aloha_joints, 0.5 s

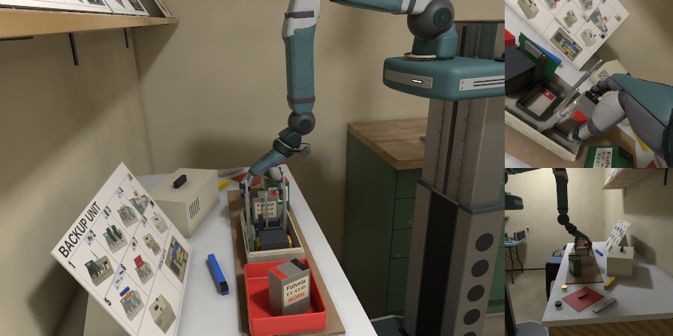R joints 4 66 116 -39 4, 529 -17 108, 1 5 -100, 99 -13 0, 84, tips 15 -3 125, 21 96 126, 4 96 125. Torso joints 952. Camera 785 1007 587, -20 -92 -35, -97 23 -5
[0.074, 1.151, 2.017, -0.678, 0.077, 0.87, 0.015, -0.003, 0.125, 0.021, 0.096, 0.126, 0.004, 0.096, 0.125, 0.952]

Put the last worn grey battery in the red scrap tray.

[0.074, 1.151, 2.019, -0.680, 0.076, 0.77, 0.015, 0.002, 0.125, 0.021, 0.091, 0.126, 0.004, 0.089, 0.126, 0.953]
